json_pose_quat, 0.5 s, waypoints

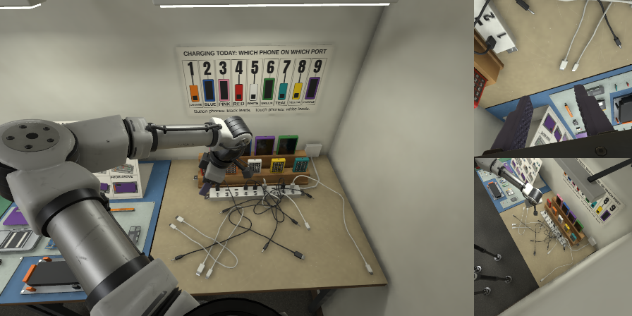R 698 73 186, 7 41 -91, -99 14 -1, 50. Base. Head -3 44. Camera 252 -4 723, 72 -3 -69, -5 -100 0
{"arm": {"position": [0.698, 0.073, 0.186], "rotation": [0.165, -0.642, 0.736, 0.138], "gripper": 0.050}, "base": [0.000, 0.000, 0.000], "head": [-0.047, 0.767]}

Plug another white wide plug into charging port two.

{"arm": {"position": [0.690, 0.169, 0.085], "rotation": [0.337, -0.436, 0.815, 0.178]}}
